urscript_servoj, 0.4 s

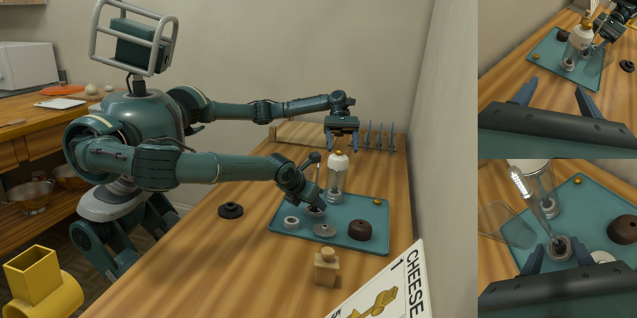R joints 103 25 -111 88 -71 30 -9, 563 29 47, 31 64 -71, 90 -44 1, 54. L joints 74 49 -51 59 117 -84 115, 599 297 120, 24 -78 -58, -95 -30 1, 73. Torso joints 257. Base. Camera 702 -816 528, -36 85 -39, 92 39 0
servoj([1.7911, 0.4365, -1.9415, 1.5393, -1.2441, 0.5250, -0.1592]) # right
rq_move(131) # right
servoj([1.2882, 0.8617, -0.8958, 1.0298, 2.0423, -1.4687, 2.0115]) # left
rq_move(86) # left
set_torso([0.257])
set_base([0.000, 0.000, 0.0000])

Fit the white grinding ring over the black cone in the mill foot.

servoj([1.7536, 0.6259, -1.8479, 1.6351, -1.0969, 0.6560, -0.4787]) # right
servoj([1.2871, 0.8621, -0.8958, 1.0305, 2.0424, -1.4680, 2.0113]) # left
set_base([0.000, 0.000, -0.0001])
